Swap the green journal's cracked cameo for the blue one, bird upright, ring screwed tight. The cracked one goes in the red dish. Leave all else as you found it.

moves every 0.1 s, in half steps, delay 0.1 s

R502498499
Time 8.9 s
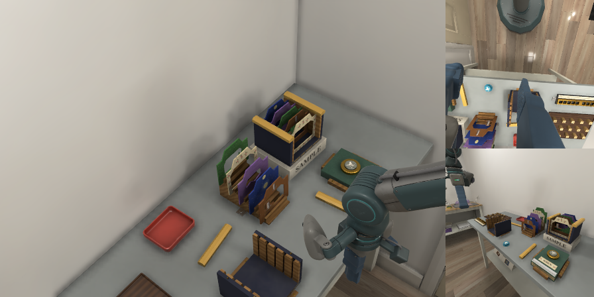C546 R550731379499600500422499438090e612608335

B503500500
B511501500
B523502500
B535502500
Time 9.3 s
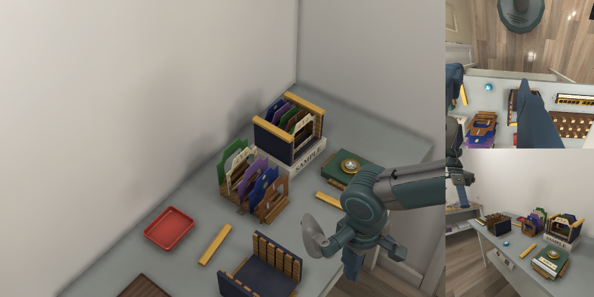C546 R549730380499600500422499438090e611608337

B546503501
R503498501 B555504501
B562504501
B566504500
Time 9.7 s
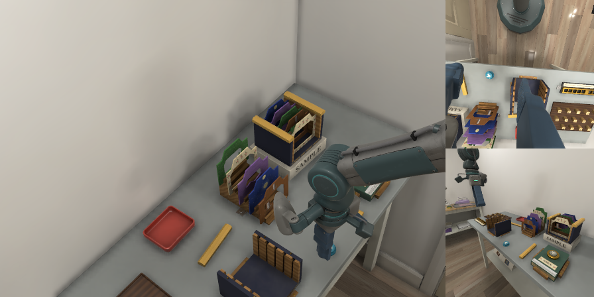C546 R535731395499600500422499438090e599608349

B569504500
B570505500
B568505501
B564504501
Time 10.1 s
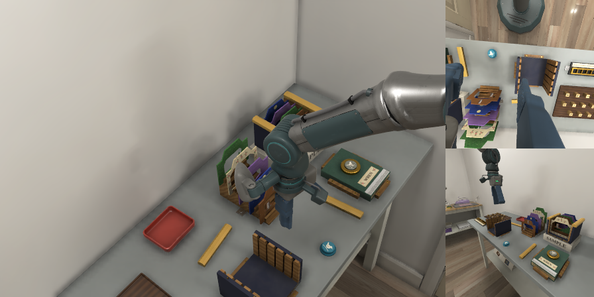C546 R517731415499600500422499438090e581608369

B557504501
B549503500
B540503500
B529502500
